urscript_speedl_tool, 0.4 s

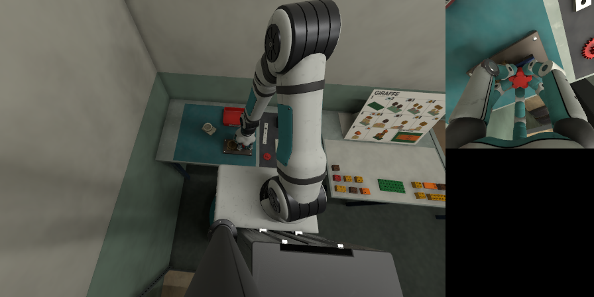R 116 847 367, 0 100 -1, 3 -1 -100, 25, tips 0 -21 146, 20 -7 147, 13 16 148, -12 16 147, -19 -6 147. Base. Camera 1689, 0 93 37, 100 0 0

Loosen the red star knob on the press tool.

speedl(in_tool([0.000, -0.001, 0.001, 0.01, 0.00, -0.01]), a=5)
rq_move(204)
set_thumb([0.000, -0.012, -0.001])
set_index([0.015, -0.007, -0.001])
set_middle([0.008, 0.013, -0.004])
set_ring([-0.012, 0.013, -0.001])
set_little([-0.014, -0.007, -0.001])
set_base([0.000, 0.000, 0.000])
